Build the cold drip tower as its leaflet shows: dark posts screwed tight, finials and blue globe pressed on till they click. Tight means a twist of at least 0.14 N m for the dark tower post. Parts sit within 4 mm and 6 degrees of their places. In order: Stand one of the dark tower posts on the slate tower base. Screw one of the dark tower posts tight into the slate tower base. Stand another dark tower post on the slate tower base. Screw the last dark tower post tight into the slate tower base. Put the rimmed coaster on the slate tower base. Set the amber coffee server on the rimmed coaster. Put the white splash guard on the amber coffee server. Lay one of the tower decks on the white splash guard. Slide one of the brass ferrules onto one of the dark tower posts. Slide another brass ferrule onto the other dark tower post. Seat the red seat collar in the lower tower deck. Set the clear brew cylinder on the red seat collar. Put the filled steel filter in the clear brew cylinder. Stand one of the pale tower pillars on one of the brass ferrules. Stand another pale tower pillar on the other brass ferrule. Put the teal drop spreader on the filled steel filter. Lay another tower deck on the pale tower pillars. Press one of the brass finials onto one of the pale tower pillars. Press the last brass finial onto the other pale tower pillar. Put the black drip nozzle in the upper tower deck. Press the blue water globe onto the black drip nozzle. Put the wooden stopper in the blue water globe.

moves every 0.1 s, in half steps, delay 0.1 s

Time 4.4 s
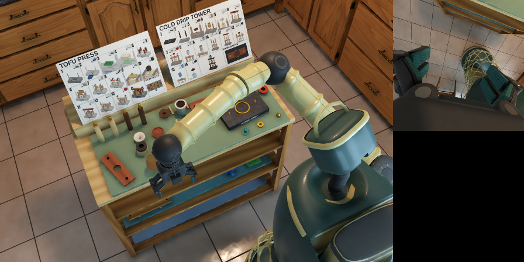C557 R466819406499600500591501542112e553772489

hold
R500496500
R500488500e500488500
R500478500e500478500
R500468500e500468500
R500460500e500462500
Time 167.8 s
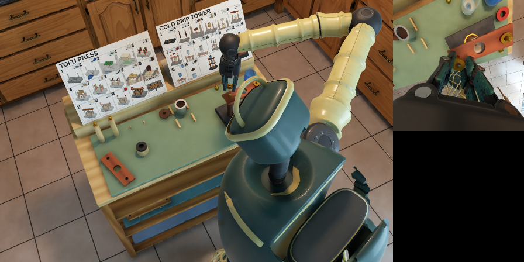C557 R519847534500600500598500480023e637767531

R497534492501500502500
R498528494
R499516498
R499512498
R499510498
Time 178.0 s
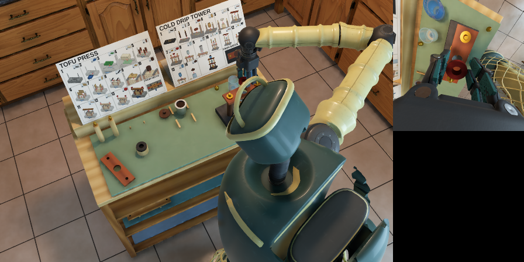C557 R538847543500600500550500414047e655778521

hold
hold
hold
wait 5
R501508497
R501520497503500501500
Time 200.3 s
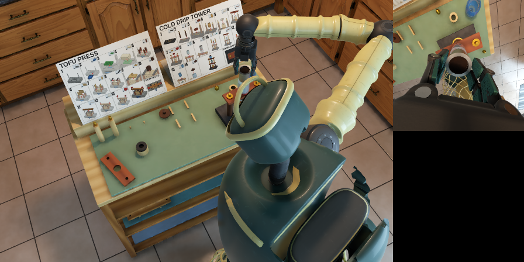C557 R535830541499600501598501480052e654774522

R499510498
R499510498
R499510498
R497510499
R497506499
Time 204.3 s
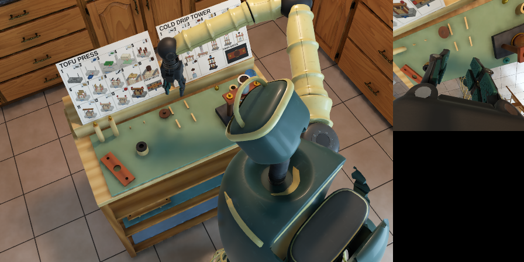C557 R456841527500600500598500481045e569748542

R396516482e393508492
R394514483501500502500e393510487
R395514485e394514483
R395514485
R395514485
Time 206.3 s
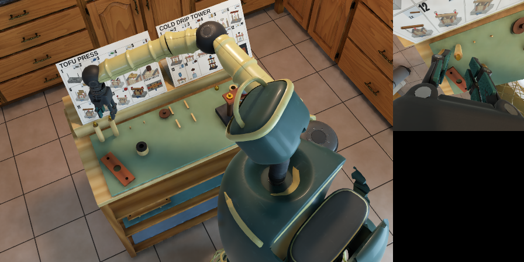C557 R387860515500600500598500482043e502766522

R499512504
R500528506
R501546504
R501556502
R500554500
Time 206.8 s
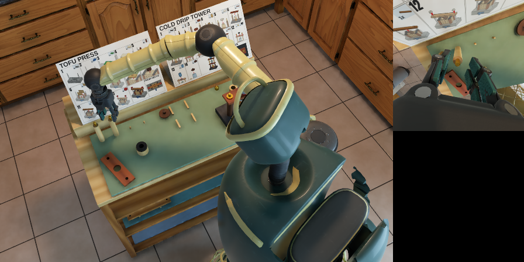C557 R387869516500600499598500482043e500771522

R499546498
R499530498
R500520500
R500510500
R501504497
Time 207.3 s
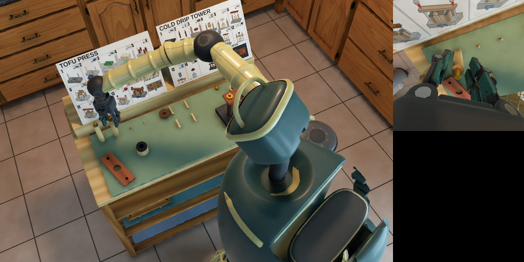C557 R387877516500600500598500482043e499776522

R502502499
R500500500
R500500500500500500467
hold
hold
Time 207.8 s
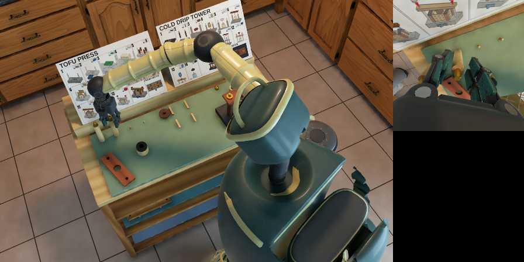C557 R387877516500600500598500482027e499776522

hold
hold
hold
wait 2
R500484500
R500468500
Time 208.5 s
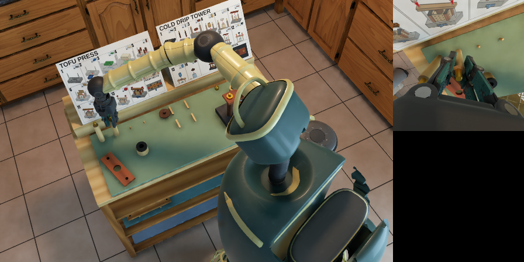C557 R387877516500600500598500482020e499776522

R502458499
R506456500
R514470503
R527488505
R543486508
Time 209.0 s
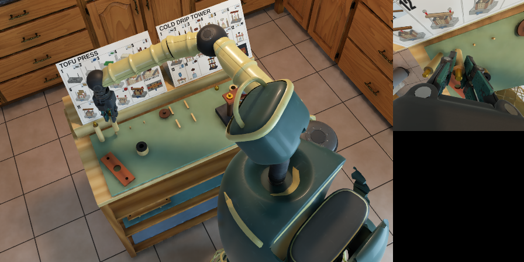C557 R391868517500600500598500482020e504770524

R555472510
R566462512
R575458513
R585456518
R592458520499502498500
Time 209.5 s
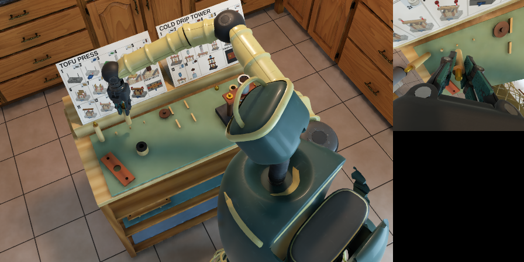C557 R410858521499600500598501482020e523760533

R595458521
R596458519
R596458519
R596458519
R596458519
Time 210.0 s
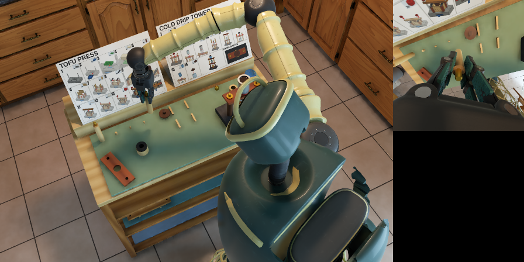C557 R436847527499600500598501481020e550751540

R597458521
R594458519
R597456521
R597456521
R596458519
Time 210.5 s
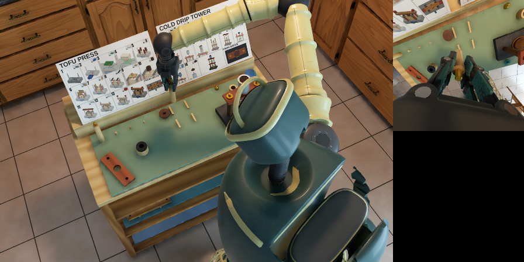C557 R463835532499600500598501481020e579747542

R596458519
R594456519
R597456521501502497500
R596458519
R596458519
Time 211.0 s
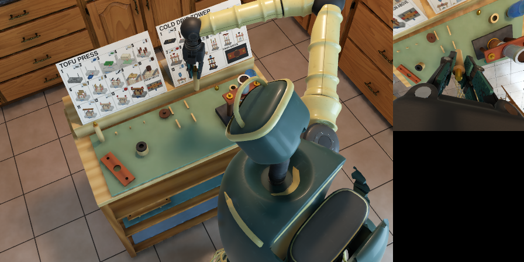C557 R489824538499600500598501480020e608748538

R594458519
R592460518
R587466518
R578476517
R571486515
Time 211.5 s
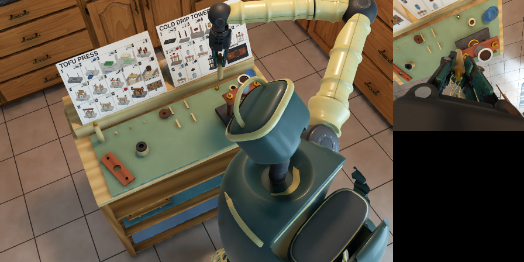C557 R512815543499600500598501480020e630754532

R574494516
R581496518
R580498516
R576502515
R569508514
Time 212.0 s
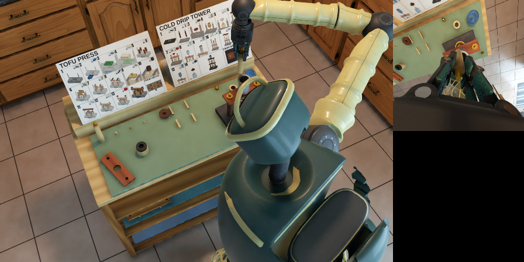C557 R535814548499600500598501480020e652770522

R564512513
R555516510
R541516509
R530514506
R520510503500502500500
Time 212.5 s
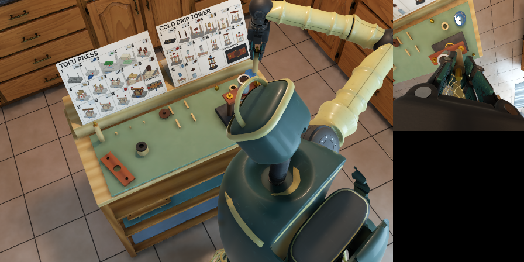C557 R549818551500600500598500480020e662781516

R513508500
R504508499
R500506500
hold
hold
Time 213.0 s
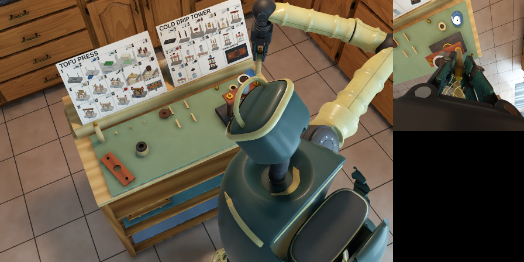C557 R551820551500600500598500479020e663783514

hold
hold
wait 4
R498508494
R497518491
R498528488
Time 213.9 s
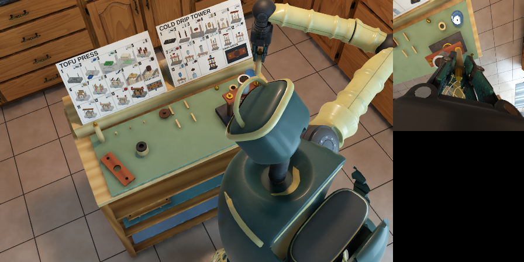C557 R550822551500600500598500479020e663784514

R500534487
R499536492
R499532496
R499520498
R499512498
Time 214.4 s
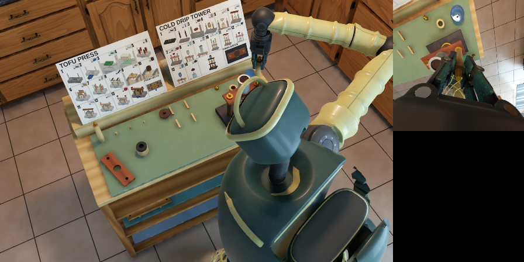C557 R550831549500600500598500479020e664786513

R499508498
R499510498
R497514499
R499516498
R499514498
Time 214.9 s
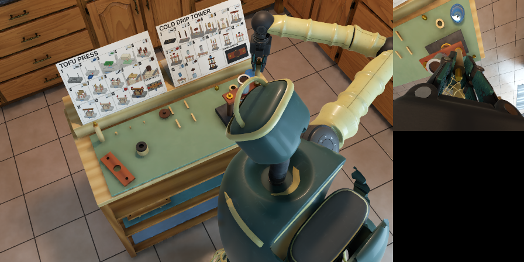C557 R550835549500600500598500479020e665786513

R499512498
hold
hold
hold
R499500498500500500513
hold
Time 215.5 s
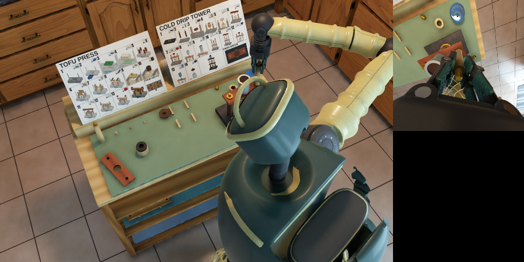C557 R550836549500600500598500479021e665786513

hold
hold
R498496501
R498482501
R499462498
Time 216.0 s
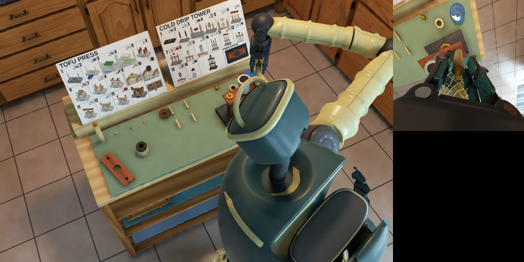C557 R550835549500600500598500479033e665786513

R497440497
R492428496
R481436494
R465454491
R442472487
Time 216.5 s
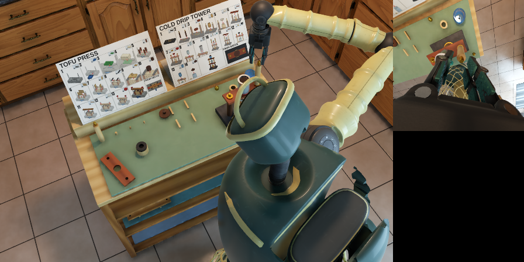C557 R546819548500600500598500479033e661780516

R419486482
R405504479e430436547
R398516477500498500503
R396522476
R394522476
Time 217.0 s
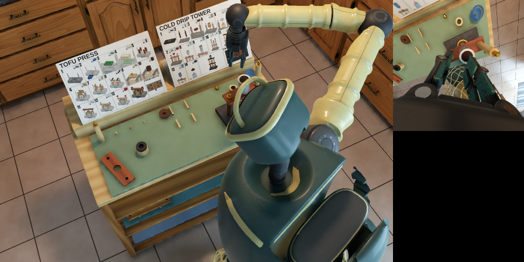C557 R521820542501600500598499480036e640761529

R394522476
R394522476
R396524476
R396524476e391472528
R396522478499500503503e392480524
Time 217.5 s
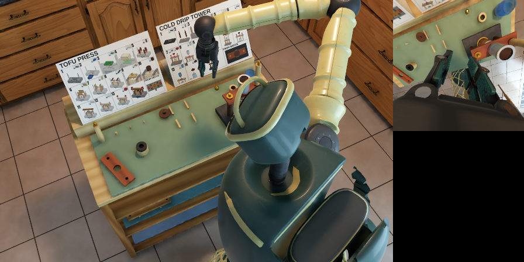C557 R492826536501600500598499480036e610748538

R396522476e388482519
R394522476e388486515
R396522476e391492511
R396522476
R394524478
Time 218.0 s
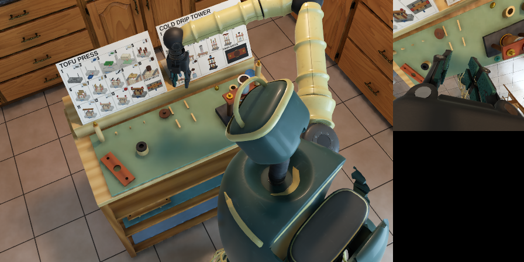C557 R463832529501600500598499480039e578744541

R394524478
R396522478501498502503
R396522478
R396522478
R394522476
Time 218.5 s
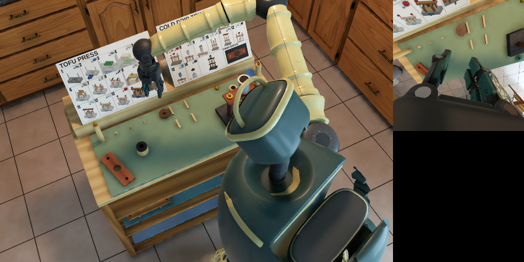C557 R434839523501600499598499481042e547746538

R394524476
R394522478
R396522478
R394522478
R394524478
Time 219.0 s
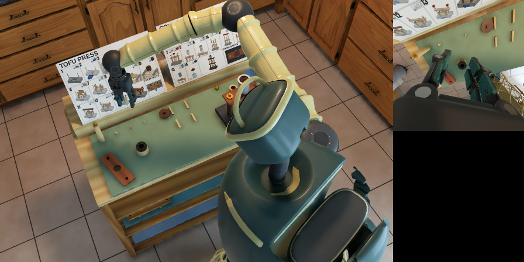C557 R405845516501600499598499481042e519752530

R394524478
R396524478
R399524479
R404524481501498502500
R429532487
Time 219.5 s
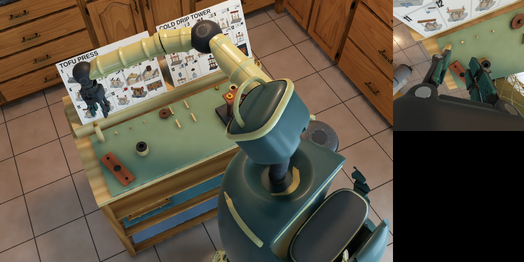C557 R377851510501600499598499482042e493763515

R456540490
R480534499
R494524500
R498514501
R500508500
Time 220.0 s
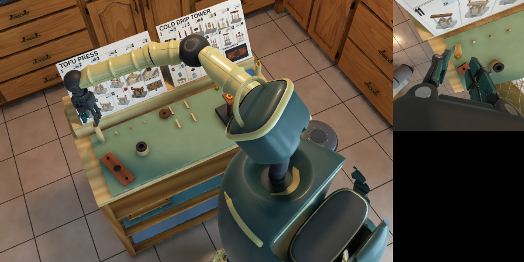C557 R371859508500600499598499482042e487770510

R503504501
hold
hold
hold
R499512503
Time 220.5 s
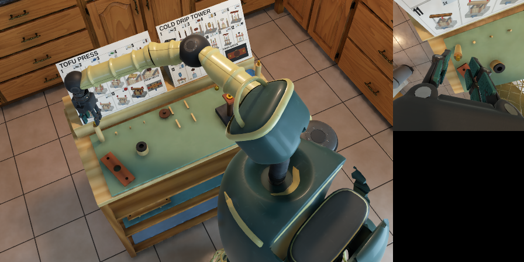C557 R371860508500600500598500482042e487770511

R499528504
R501548504
R501558502
R500554500
R500546500
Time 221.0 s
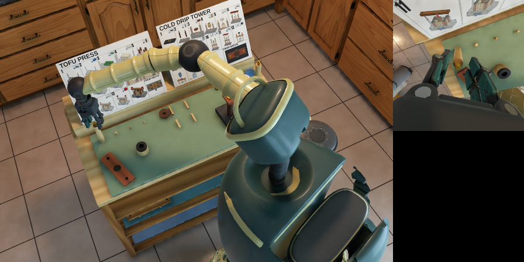C557 R371872509501600499598499482042e485778510

R500530500
R501520497
R499508498
R499504498
hold
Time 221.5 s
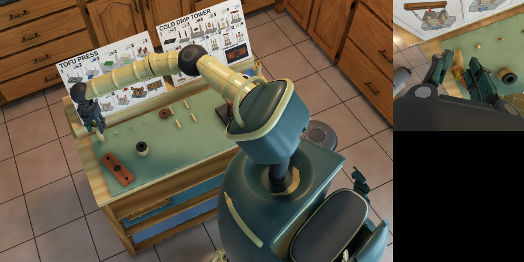C557 R371877509500600500598500482042e485781509

R500500500500500500468
hold
hold
hold
hold
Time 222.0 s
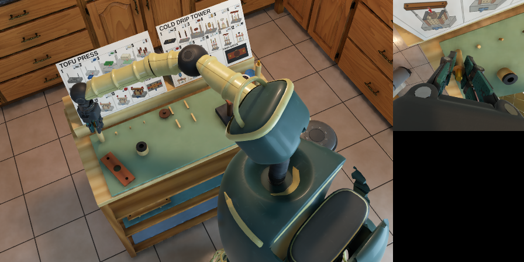C557 R371877509500600500598500482020e485781509

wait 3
R502500499
hold
hold
R502486499
R502470499
R504456501
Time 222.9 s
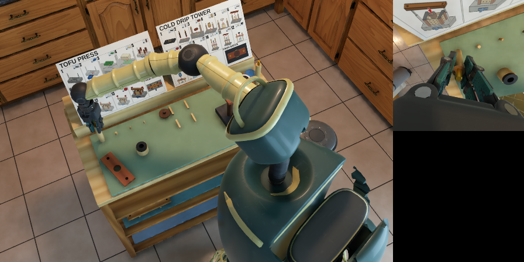C557 R371875509500600500598500482020e485779510

R509454501
R518470504
R529488504
R545488507
R561474510
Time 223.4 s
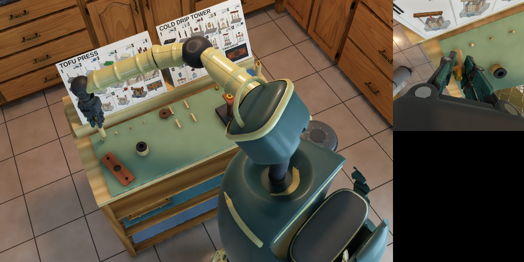C557 R377868510500600500598500482020e492772516

R574462512
R583460513
R590458514499502498500
R597460516
R603460516
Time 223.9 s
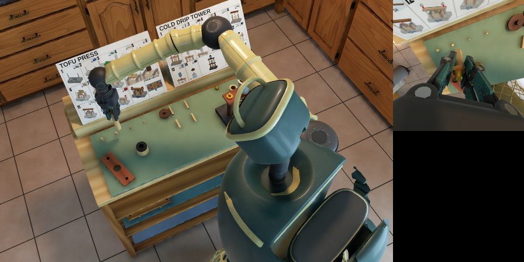C557 R399858514500600500598501481020e514759529

R605460515
R602460517
R602460517
R601460515
R603458516
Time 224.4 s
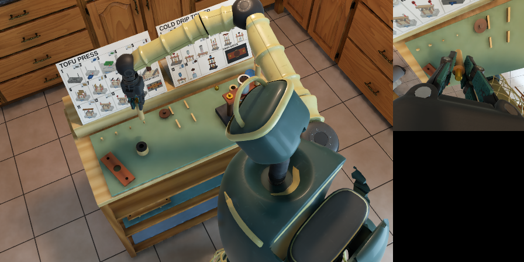C557 R427847519500600500598500481020e542750538

R602460517
R603460516499502498500
R603460516
R601460515
R602460517
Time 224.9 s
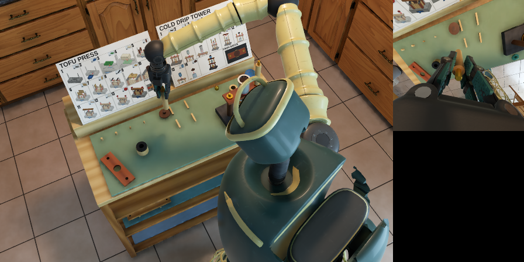C557 R453837523499600500598501480020e567745541

R602462517
R602460517
R599460515
R601460515
R602460517
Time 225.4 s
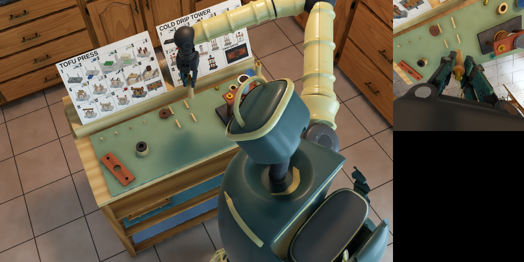C557 R483826528499600500598501480020e605745538

R602460517
R599464515
R586476514
R572488510
R557502509
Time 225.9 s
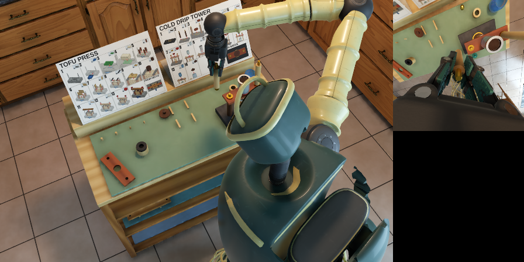C557 R510817533499600500598501480020e632754531

R545512507
R534508505
R522502503
R511502500
R504506501
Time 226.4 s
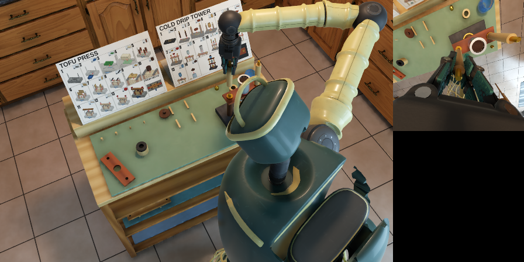C557 R520819534500600499598500480020e640760529

R500504500500502500500
hold
hold
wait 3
R497498499
hold
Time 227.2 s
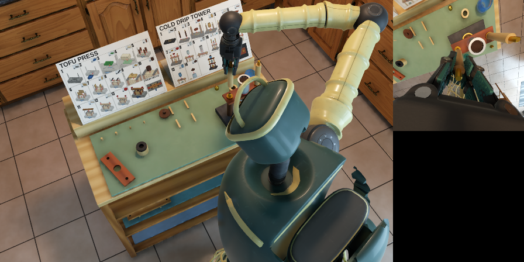C557 R520820535500600499598500479020e640760529

hold
R499500498
hold
hold
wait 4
R498508494
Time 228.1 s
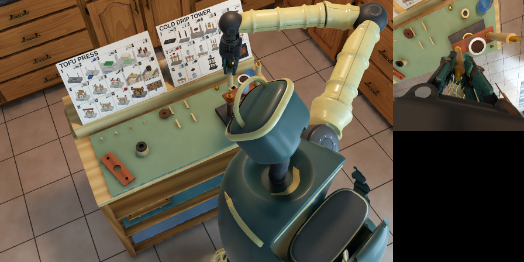C557 R520820535500600499598500479020e640760529

R497518492503500501500
R499530492
R499536490
R498536494
R499530498
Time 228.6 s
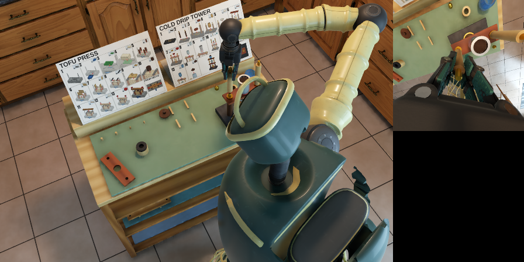C557 R519828533500600501598500479020e639761529

R499522498
R499514498
R499508498
R499508498
R499512498
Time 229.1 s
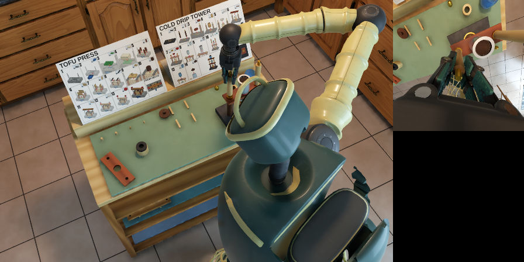C557 R519833533500600500598500479020e639762529

R499516498
R499516498e501512502
R499512498
R499506498
hold
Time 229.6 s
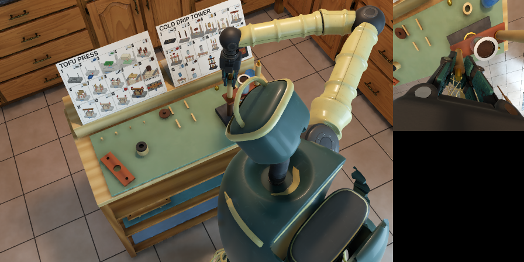C557 R519836533500600501598501479020e639764530

hold
R500502500500500500513
hold
hold
hold
R499490498
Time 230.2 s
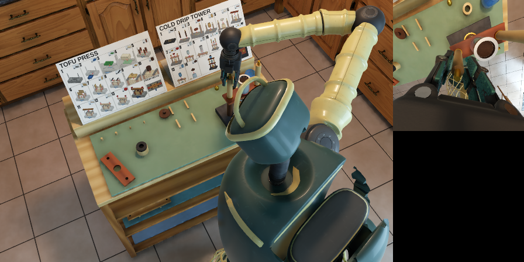C557 R519836533499600501598501479033e639764530

R499476498
R499454496
R501428496
R506426492499506498500
R512448487499516498500
